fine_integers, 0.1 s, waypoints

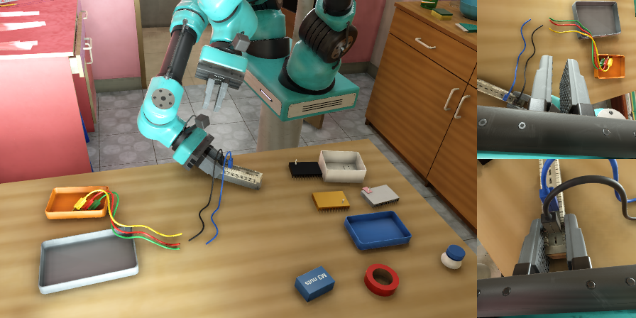R 455 449 28, -62 62 -48, 71 70 0, 20. L 493 492 235, 47 59 -65, 87 -43 24, 13. Camera 762 1157 639, -36 -71 -60, -91 41 6
45470,44863,2794,-8108,-19433,-4796,1970,49254,49219,23530,-21852,-15189,-11661,1281

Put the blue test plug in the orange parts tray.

45450,44938,2833,-8120,-19414,-4798,0,47376,48632,23212,-22667,-14300,-11417,1281
